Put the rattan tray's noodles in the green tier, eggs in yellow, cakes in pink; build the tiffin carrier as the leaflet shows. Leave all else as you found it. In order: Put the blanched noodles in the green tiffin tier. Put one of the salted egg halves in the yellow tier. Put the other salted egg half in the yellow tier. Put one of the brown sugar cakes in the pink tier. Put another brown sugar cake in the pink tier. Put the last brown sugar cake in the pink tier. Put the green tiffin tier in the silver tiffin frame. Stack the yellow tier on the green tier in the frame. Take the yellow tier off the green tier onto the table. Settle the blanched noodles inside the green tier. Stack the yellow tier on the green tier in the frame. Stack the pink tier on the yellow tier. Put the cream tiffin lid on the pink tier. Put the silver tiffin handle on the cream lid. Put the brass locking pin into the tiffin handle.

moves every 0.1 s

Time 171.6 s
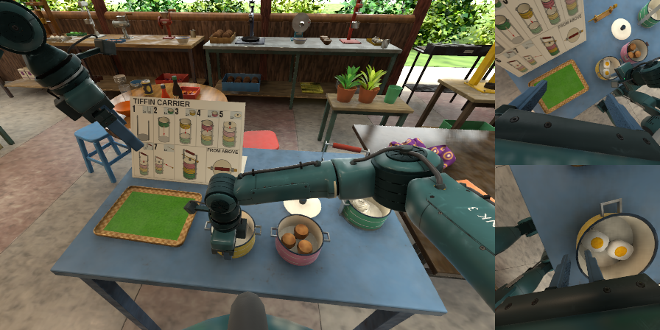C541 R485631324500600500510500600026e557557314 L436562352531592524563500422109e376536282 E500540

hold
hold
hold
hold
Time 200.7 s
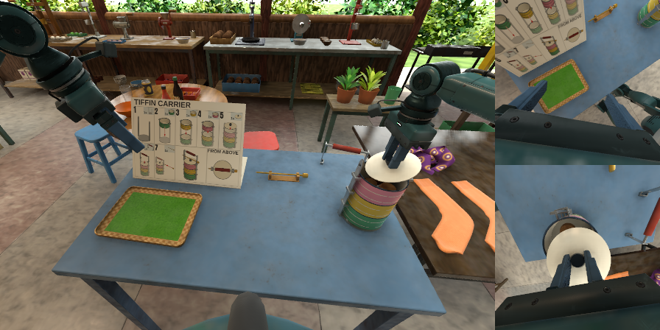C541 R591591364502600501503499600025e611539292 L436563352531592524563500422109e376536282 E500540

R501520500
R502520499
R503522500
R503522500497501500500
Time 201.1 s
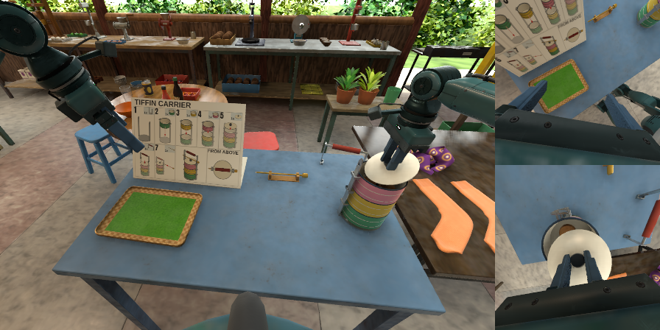C540 R591592365501600504502496600024e613540292 L437562352531592525563500422109e376537283 E500540

hold
hold
hold
R503511499
R503501499
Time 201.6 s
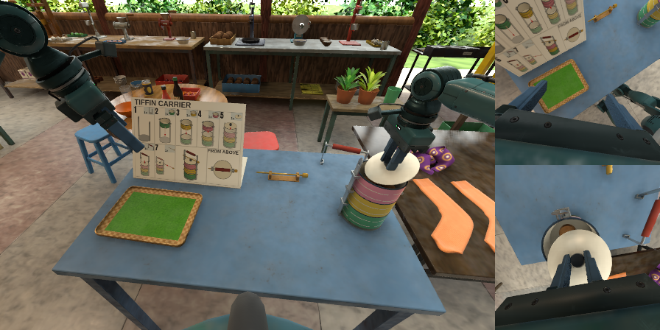C540 R591592365501600504503496600024e613540291 L437563352531592525563500422109e376537283 E500540

R503490500
R501481501498500501500
R500478499500500504500
R498483498501500508500
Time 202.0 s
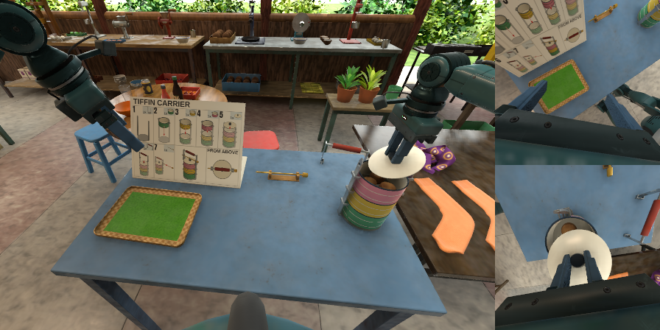C541 R591586364499600500503500600024e612538291 L436562352531592524563500422109e376536282 E500540

R497490498501500513500
R496494497501500517500
R495495497501501518500
R496494497502501518500e508504490
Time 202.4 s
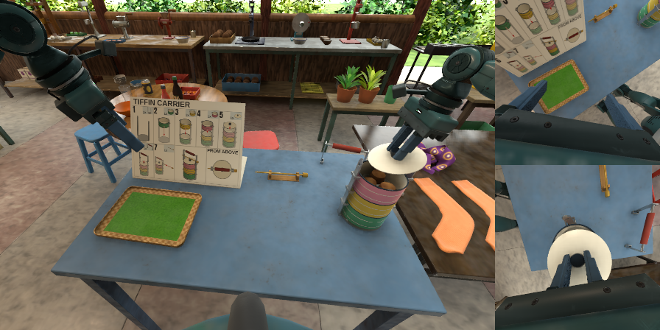C541 R589582363478598502503499600024e614540288 L436562352531592524563500422109e376536282 E500540

R496494497502500518500e507503491
R497494497502500517500
R497495498501500513500
R498496499500500509500
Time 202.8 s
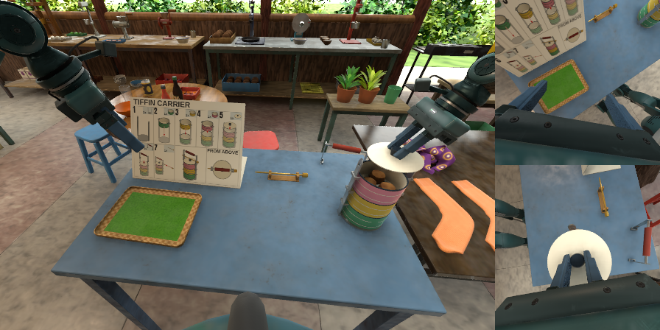C541 R588580361453588504504498600024e617542285 L436563352531592524563500422109e376536282 E500540

R498498499500500505500
hold
hold
hold
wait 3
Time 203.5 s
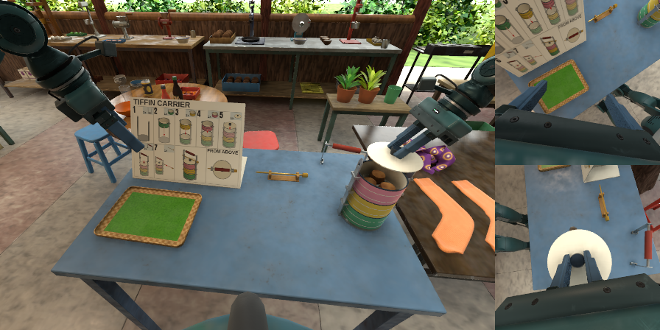C541 R587579361449586504504498600024e617542284 L436563352531592524563500422109e376536282 E500540

R499510501500500501500
R499520502501500502500
R499527501501500502500
R500528500
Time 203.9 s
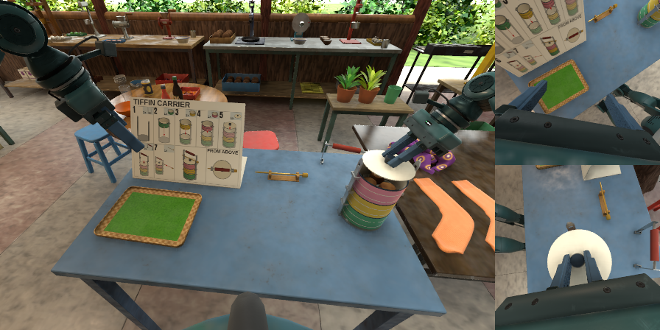C541 R587587362447585505504497600024e617546284 L436563352531592524563500422109e376536282 E500540

R500523499
R501516500
R501511500
R500509500
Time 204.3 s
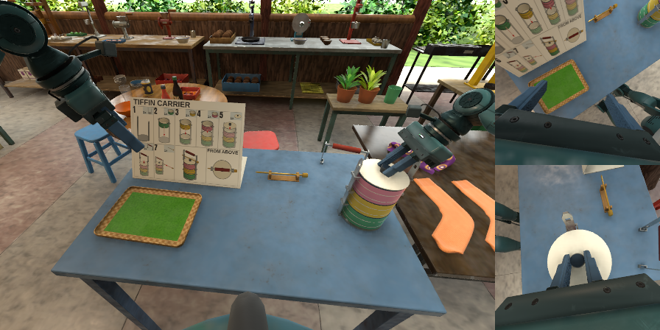C541 R587595362447584505504497600024e617549284 L436563352531592524563500422109e376536282 E500540

hold
R500505500
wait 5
R500505500500500500518
hold
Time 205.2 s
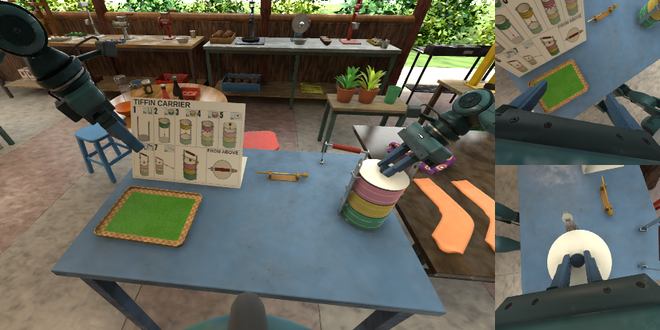C541 R587595362447584505504497600024e617549284 L436563352531592524563500422109e376537282 E500540

hold
hold
hold
hold
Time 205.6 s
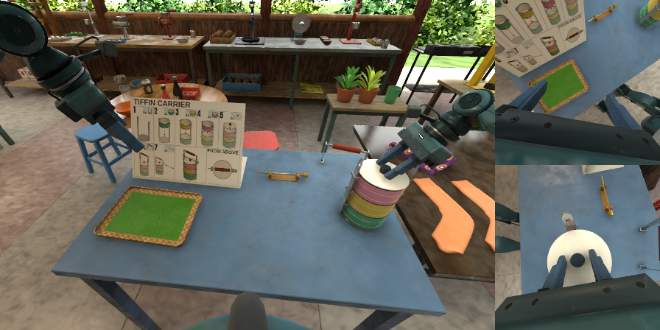C541 R587595362446584505504497600042e617549284 L436563352531592524563500422109e376536282 E500540

R503499499
R508489499
R510480503501502498506e501489501
R506477510503505494500e500486503
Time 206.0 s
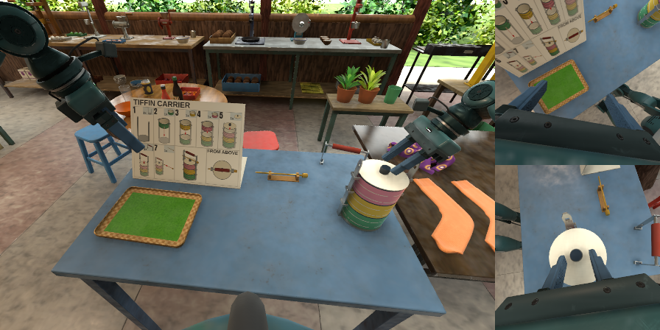C541 R589591362447585506505497600043e617547284 L436563352531592524563500422109e376537282 E500540

R499483518504508489500e497488505
R491492523505510487500e495492508
R487497524506510487500e494492509
R487498523506510487500
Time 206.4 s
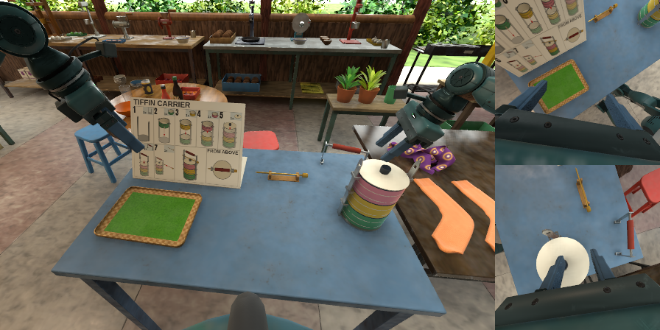C541 R586586372467592520519486597048e616543286 L436563352531592524563500422109e376537282 E500540

R489498520505509489500
R492499515504507491500
R495499509502504495500
R498500503501502498500
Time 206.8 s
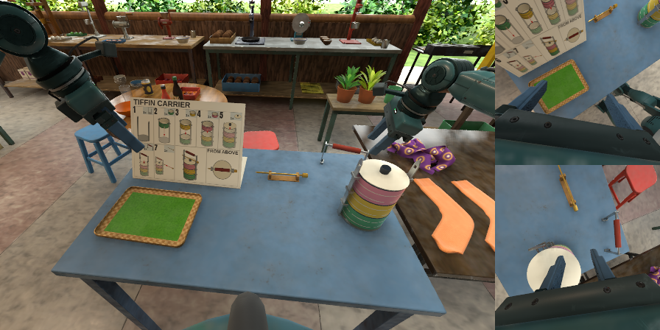C541 R583586378480594526526479594048e613541290 L436563352531592524563500422109e376537282 E500540

hold
hold
R500500500
B501498501
B503493502
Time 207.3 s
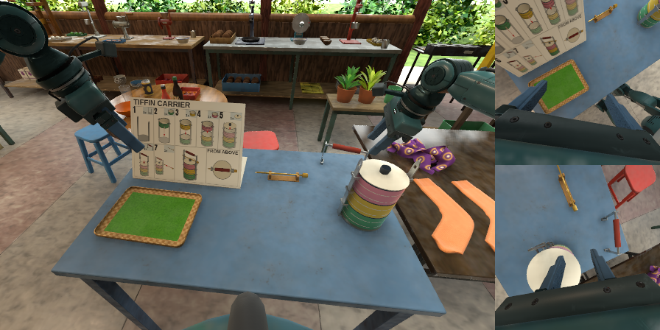C541 R583585378480594527526479594048e613541290 L436563352531592524563500422109e376537282 E500540

B506486505
B509479507
B512473509
B514469510
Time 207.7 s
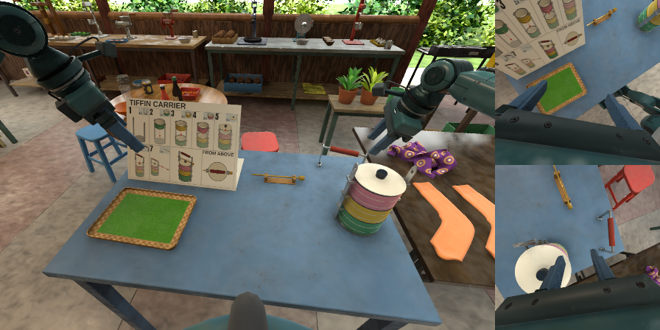C541 R583585378480594527526479594048e613541290 L436563352531592524563500422109e376537282 E500540

B515467511
B515467512
B514469511
B512473510
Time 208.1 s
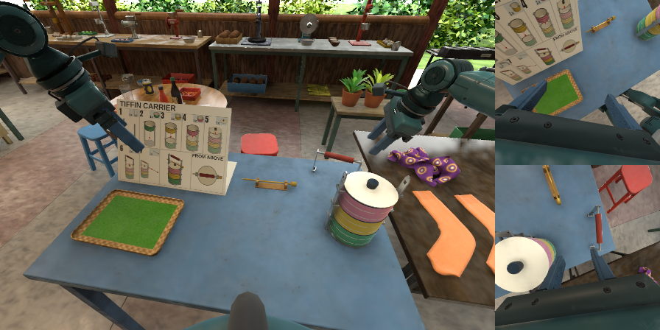C541 R583586378480594527526479594048e614541291 L436563352531592524563500422109e377537282 E500540

B510478508
B508484506
B504491503
hold
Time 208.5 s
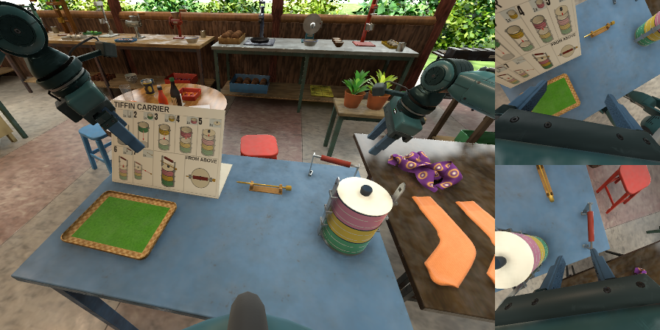C541 R583586378480594527526479594048e612541290 L436563352530592524563500422109e375537281 E500540

hold
hold
hold
hold
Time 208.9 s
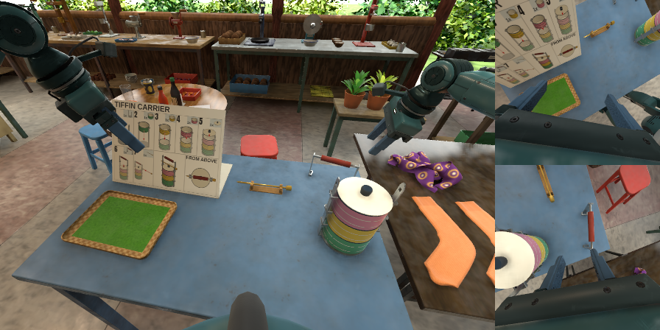C541 R583586378480594527526479594048e613541290 L436563352531592524563500422109e376537282 E500540

hold
hold
R498506504501502498500
R495513509502504495500
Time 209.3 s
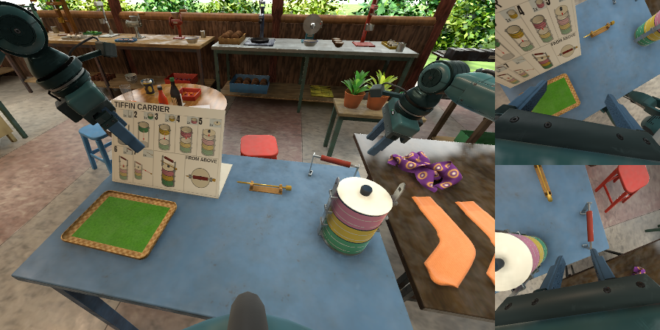C541 R582587379482594528527477593048e612541291 L436563352531592524563500422109e376537282 E500540

R492520514503506492500
R491524517504508490500
R490527519504509489500
R489528520505509488500
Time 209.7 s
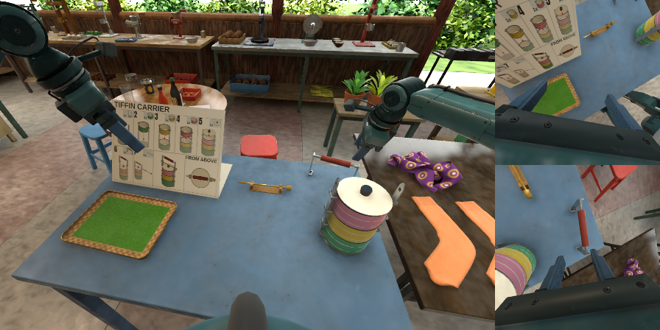C541 R579596385498594534533469589048e606544296 L436563352531592524563500422109e376537282 E500540

R490527519505508489500
R491524516504508490500
R493518512503506492500
R495512509503504494500
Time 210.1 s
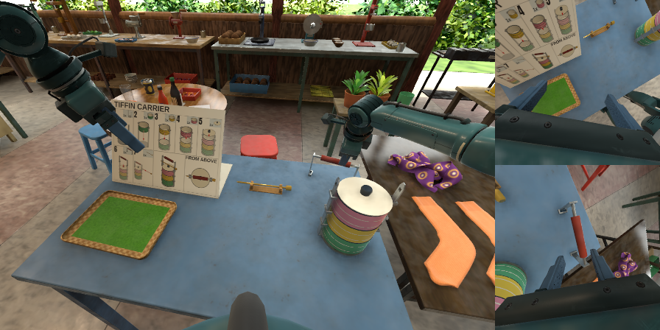C541 R575607392515591538538459583048e597547303 L436563352531592524563500422109e376537282 E500540

R498506505
hold
R500500500
hold
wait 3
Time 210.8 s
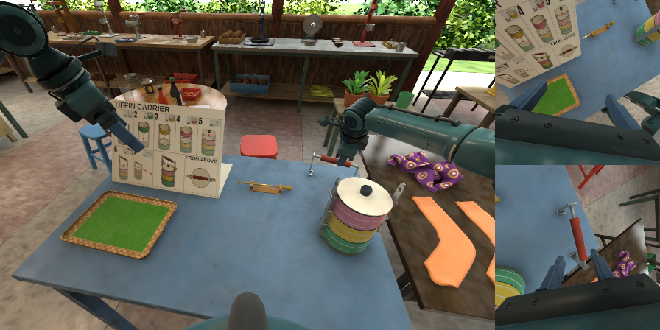C541 R574608394518590539538457582048e595548304 L436563352531592524563500422109e376537282 E500540

R502509507
R503518513500501500500
R503524515
R504523514
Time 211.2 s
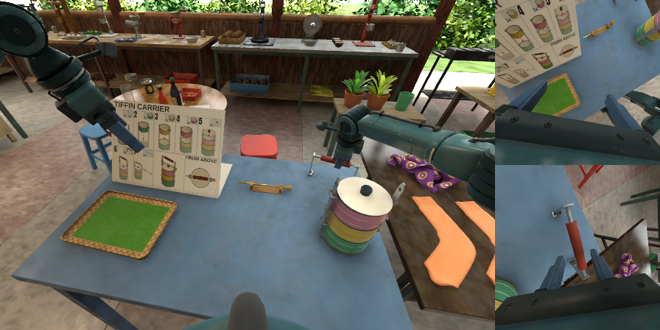C541 R576616399518590539539457581048e590552307 L436563352531592524563500422109e376537282 E500540

R505521511
R504518508500500499500
R502511505
hold
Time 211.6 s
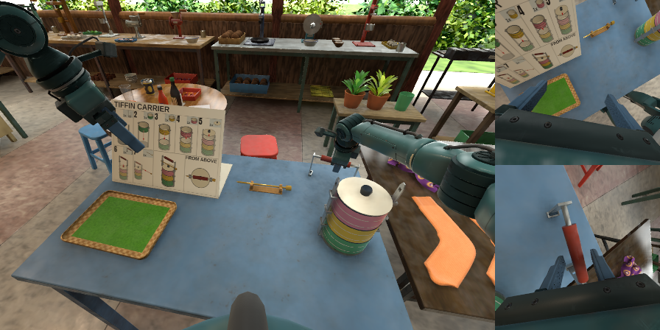C541 R577623402519590539539457581048e583556309 L436563352531592524563500422109e376537281 E500540

hold
R500499500500500500460
R500499500500500500460
R500500500500500500460
R501500500500500500460
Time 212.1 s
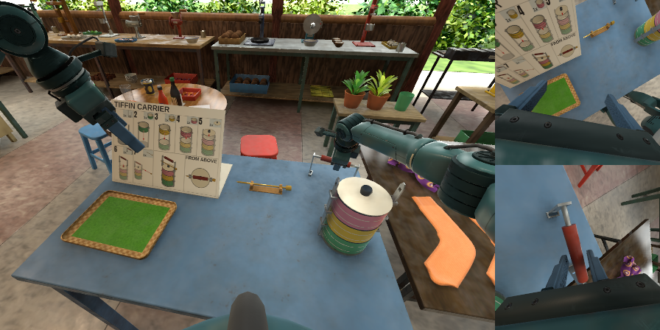C541 R577622402519590539539457581030e583556309 L436563352531592524563500422109e376537282 E500540

hold
hold
hold
hold
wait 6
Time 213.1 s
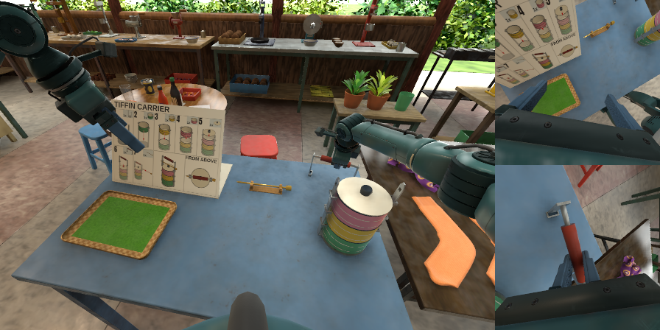C541 R577622402519590539539457581019e583556309 L436563352531592524563500422109e376537282 E500540

R500489500e504491500
R499477499e509484498
R498465492500498500500e520480494
R498459485500497500500e528477489
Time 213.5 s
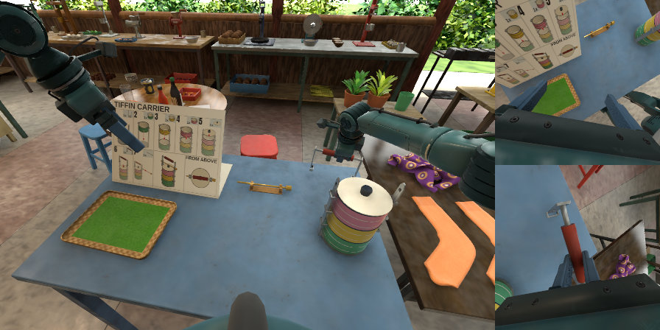C541 R577612400519590539537456582019e588551308 L436563352531592524563500422109e376537281 E500540

R498455480500496501500
R497455477500495501500
R497454476500494500500
R496454476499494500500
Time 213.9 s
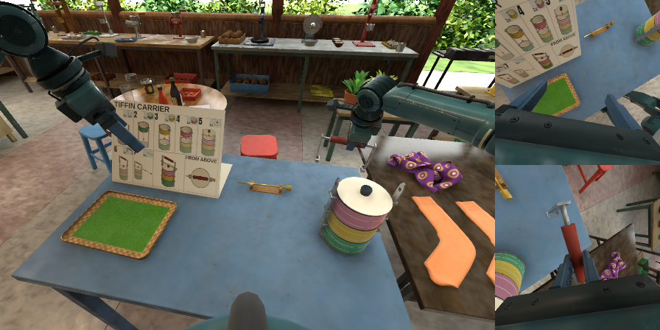C541 R576592390515590541531456584019e601541301 L436563352531592524563500422109e376537282 E500540

R496454476499495501500
R496454476500495501500e516478485
R497454476500494500500
R497455475499494500500
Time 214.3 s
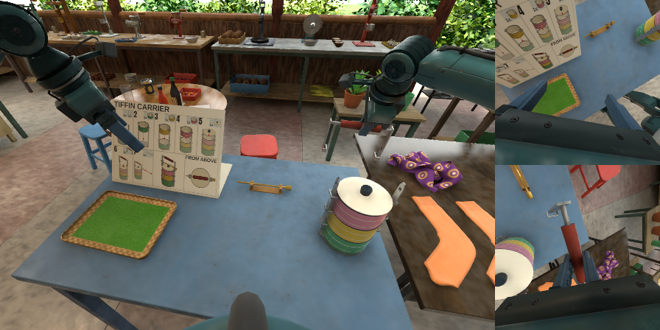C541 R574572379512590542524456587019e608533294 L436563352531592524563500422109e376537282 E500540

R496459471499494500500
R495466465500494500500
R494479458500494501500
R494491452499495501500
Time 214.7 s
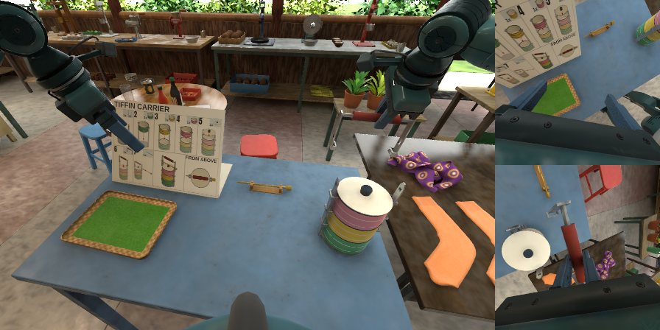C541 R572560363508590543516456588019e615529286 L436563352531592524563500422109e376537282 E500540

R494499451499495500500
R495501455499495500500e517500473
R495501464499496500500e513499478
R496501474499497500500e509502485
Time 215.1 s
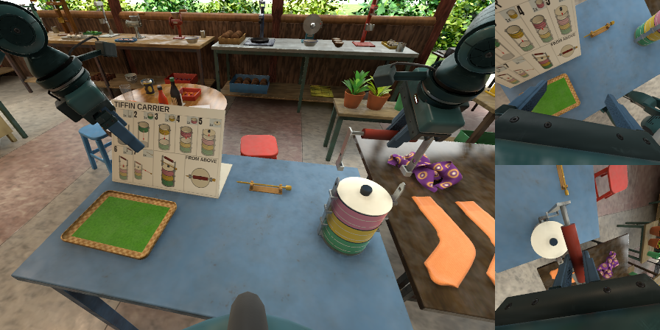C541 R570561345506590543510456589019e622530275 L436563352531592524563500422109e376537282 E500540

R498501487
hold
R500500500
hold
hold
